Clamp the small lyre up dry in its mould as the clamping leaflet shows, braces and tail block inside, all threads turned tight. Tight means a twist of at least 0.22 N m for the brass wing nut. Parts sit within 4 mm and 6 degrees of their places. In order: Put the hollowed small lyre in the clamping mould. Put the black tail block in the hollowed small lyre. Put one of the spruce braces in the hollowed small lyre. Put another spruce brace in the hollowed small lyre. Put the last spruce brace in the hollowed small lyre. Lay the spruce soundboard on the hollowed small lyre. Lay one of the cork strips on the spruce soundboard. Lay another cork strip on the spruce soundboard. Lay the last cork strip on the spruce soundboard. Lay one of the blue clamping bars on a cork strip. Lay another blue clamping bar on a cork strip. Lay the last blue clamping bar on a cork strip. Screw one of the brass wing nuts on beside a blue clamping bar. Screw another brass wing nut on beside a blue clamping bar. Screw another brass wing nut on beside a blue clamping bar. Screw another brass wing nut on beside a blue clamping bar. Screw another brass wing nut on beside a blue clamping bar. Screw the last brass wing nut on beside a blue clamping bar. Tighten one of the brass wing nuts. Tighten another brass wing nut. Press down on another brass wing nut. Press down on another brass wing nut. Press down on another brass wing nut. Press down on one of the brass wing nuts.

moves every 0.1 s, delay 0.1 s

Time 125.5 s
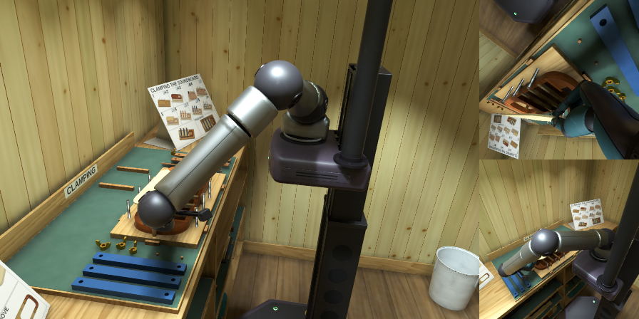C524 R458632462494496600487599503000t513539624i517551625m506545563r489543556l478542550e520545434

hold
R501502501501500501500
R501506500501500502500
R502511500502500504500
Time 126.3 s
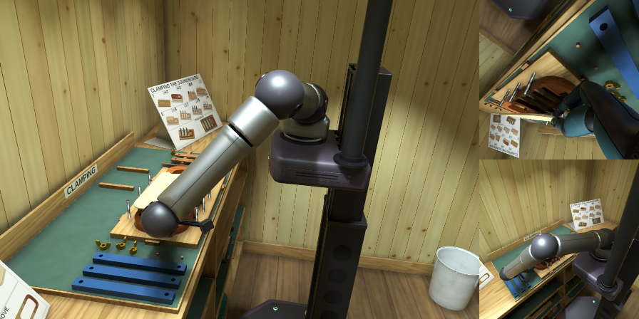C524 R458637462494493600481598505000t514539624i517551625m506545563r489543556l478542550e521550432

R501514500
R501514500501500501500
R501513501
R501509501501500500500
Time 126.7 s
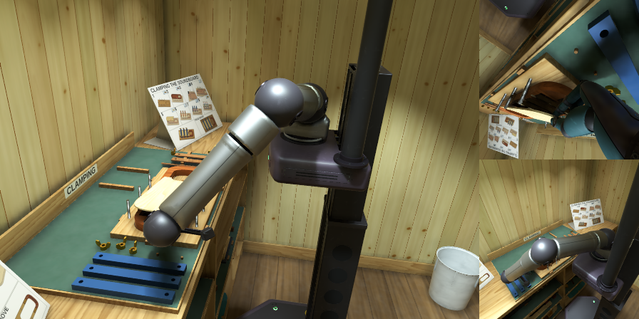C524 R458641461494492599480598506000t515538624i517551625m506545563r489543556l478542550e521554431

hold
R501501501
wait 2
R501500501501499500500
R501501501501498500500
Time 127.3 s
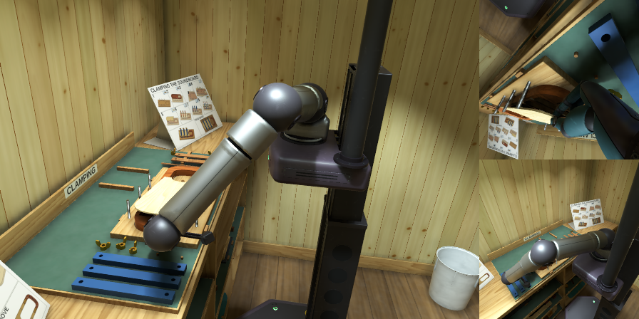C524 R458643461493492599480598507000t515538624i517551625m506545563r489543556l478542550e520555431

R501503501501497500500
R501503501501498500500
R501503501
hold
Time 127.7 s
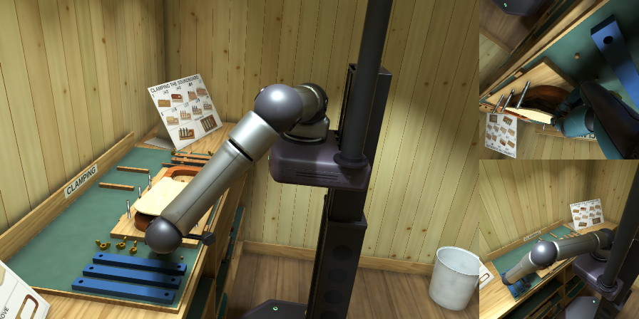C524 R458644462491491599480598507000t515538624i517551625m506545563r489543556l478542550e521556431

hold
hold
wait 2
R501500500500499500500
R501500501496498499500
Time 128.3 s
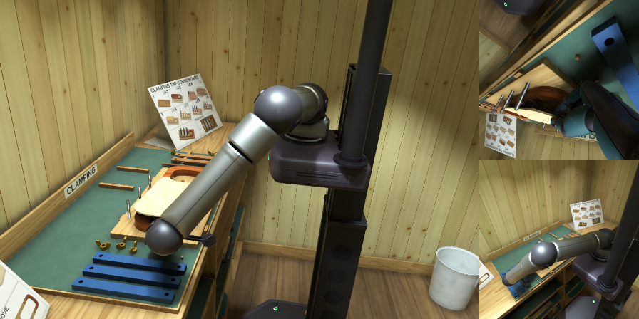C524 R458644461491491599480598507000t515538624i517551625m506545563r489543556l478542550e521556431

R502500501491497499500
R502499502487497498500
R502499503485497498500
R502499503484497498500
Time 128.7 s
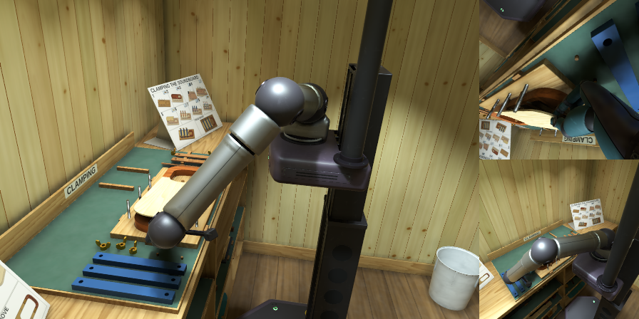C524 R458645462488502599482598496000t516539624i517551625m506545563r489543556l478542550e521550432

R501499503484497498500
R501499503483496498500e500470511
R501499503484497498500t507523490i504480491
R502499503488498498500t502508498i501493498
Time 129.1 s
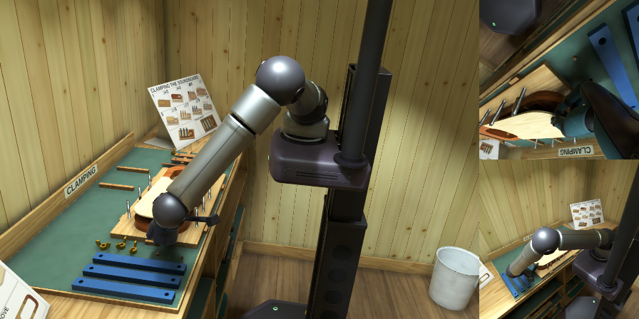C524 R458646462484520597484596478000t515540624i516552626m506545563r489543556l478542550e521540436

Rt500498500i500501500
R501499502t501496500i501502499
Rt501494500i500503499
Rt501493500i499507499m500499505r500498504l501498503
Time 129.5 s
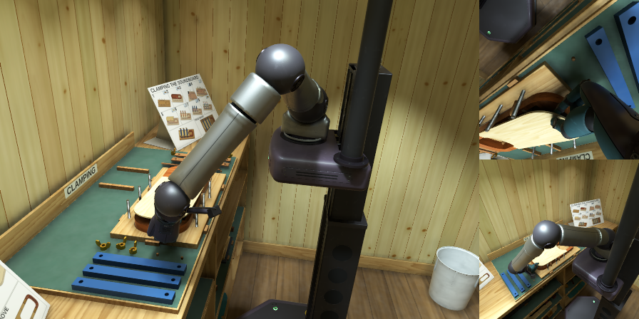C524 R458646462484525595485595472000t515536624i517555625m506545563r489543556l478542550e521537437

Rt500496500i499508499m500499504r500499503l501497504
Ri499507499m500499508r500498507l500498504
R501499501499499500500i499504500r500499504
R501500502492498499500m500501504l500501504
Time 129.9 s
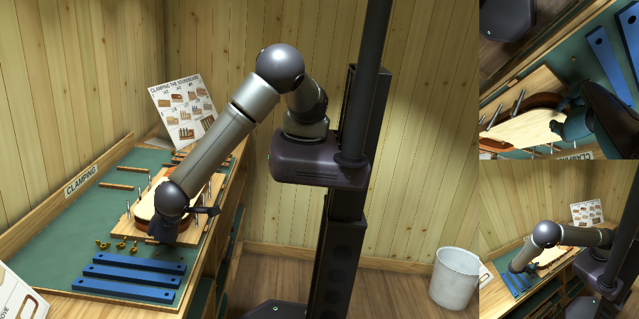C524 R458646462484525595485595472006t515532624i516562624m506543570r490541562l478540555e521537437

R501500503485497498500m500500502r500500502
R502500504479496497500i499501501m500500502
R502500505477496497500m500500502r500500502
R504499504477496497500m500500502r500500502l501499501
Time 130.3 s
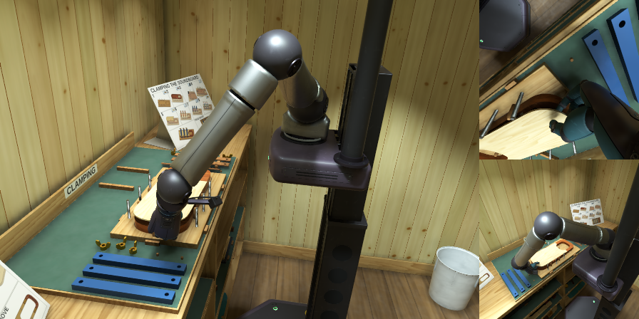C524 R458646463481543588489588455005t515532624i516561625m507543573r490541564l478540558e518528444

R505498503479496497500i499502501
R506498501483497497500
R506498499487497498500i499504502l500499501
R505498497490498499500
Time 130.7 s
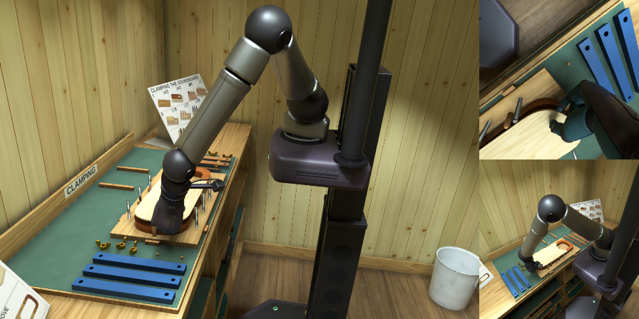C524 R460647463479560577493578438004t515532624i516560625m507543574r490541565l479539559e514519454

R504499496492498499500
R503501496493499499500i499504501r500499501
R503504497493499499500
R502506497494499499500
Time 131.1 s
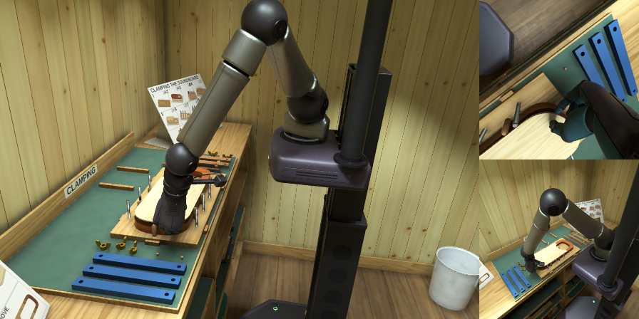C524 R460647461478566572494572431004t515532624i516559625m507543574r490540566l478539560e512516458

R502507497i498506501
R503506497i498509501
R503500497499500500500i500500499
R503491497499500500500i500497499
